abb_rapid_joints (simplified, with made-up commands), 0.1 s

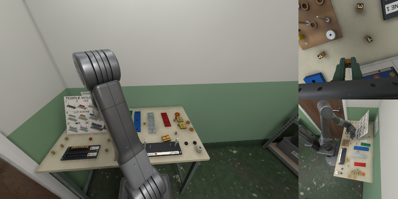R joints -36 34 103 0 43 48, 433 187 59, 0 0 -100, 22 98 0, 12. Torso joints 418. Base. Camera -80 -5 678, 83 -6 -56, -7 -100 0
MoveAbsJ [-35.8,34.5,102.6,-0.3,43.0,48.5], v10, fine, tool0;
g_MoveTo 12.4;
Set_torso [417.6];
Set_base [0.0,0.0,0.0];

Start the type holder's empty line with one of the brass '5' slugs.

MoveAbsJ [-40.8,31.5,102.0,0.2,46.3,68.7], v300, fine, tool0;
g_MoveTo 0.0;
Set_base [0.0,0.1,0.0];
